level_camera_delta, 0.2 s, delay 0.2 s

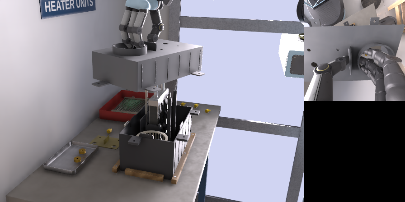R -20 186 1031, -1 100 0, -71 -1 -70, 22, tips 0 -24 175, 30 35 177, 0 21 177, -30 33 177. Base. Camera 651, 1 35 94, 100 -2 0

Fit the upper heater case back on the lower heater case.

R532474553500466498485t500532484i500484496m500483493r500483495 B500500500
